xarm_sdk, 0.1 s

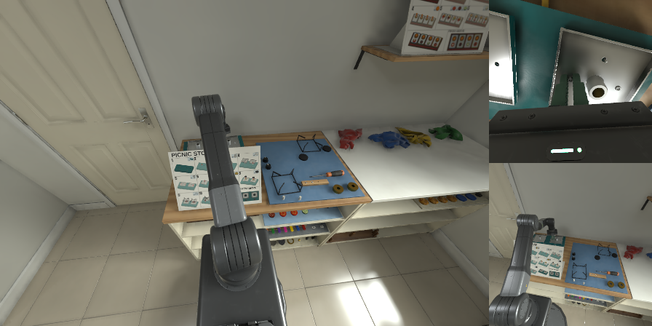R 773 47 72, 0 0 -100, 39 -92 0, 7. Base. Head -6 46. Camera -86 -8 759, 69 -8 -72, -11 -99 0
arm.set_servo_cartesian([773.5, 46.6, 71.6, -179.8, 0.1, 22.8])
arm.set_gripper_position(57)
base.move(0.0, 0.0, 0.0)
head.move(-6.2, 45.9)

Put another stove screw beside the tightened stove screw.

arm.set_servo_cartesian([773.3, 46.2, 71.8, -179.9, 0.1, 22.8])
arm.set_gripper_position(173)
